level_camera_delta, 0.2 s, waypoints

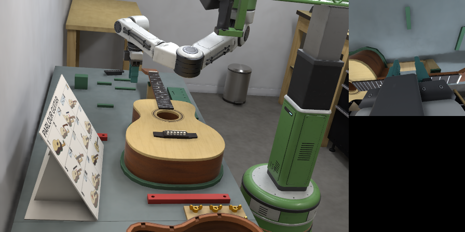R -101 615 1702, 0 100 -1, -24 1 97, 41. Base. Camera 1624, 5 41 91, 99 -12 0

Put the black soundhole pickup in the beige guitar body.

R481507562500497500501
